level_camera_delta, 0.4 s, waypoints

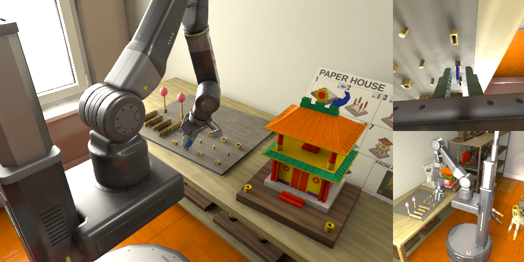R -45 604 927, -32 91 27, -65 0 -76, 24. Base. Camera 651, -1 52 86, 100 2 0

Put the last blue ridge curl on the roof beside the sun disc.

R500500500500500500476 B500500500
